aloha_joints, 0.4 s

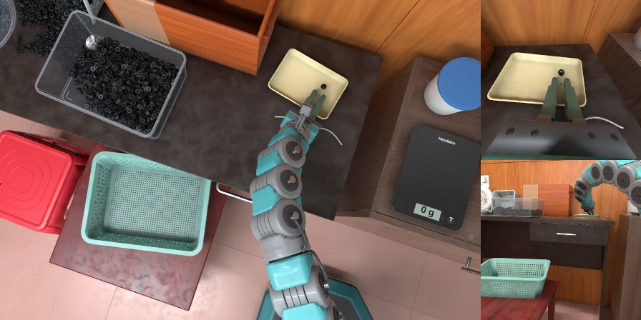R joints 18 9 -11 17 -33 17 -110, 724 -257 793, 45 -72 -53, -85 -53 1, 12. Torso joints 204. Camera 555 32 1782, 11 -5 -99, -45 -89 -1
[0.321, 0.156, -0.191, 0.295, -0.584, 0.300, -1.928, 0.16, 0.204]

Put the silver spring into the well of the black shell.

[0.322, 0.157, -0.189, 0.293, -0.585, 0.301, -1.932, 0.12, 0.204]
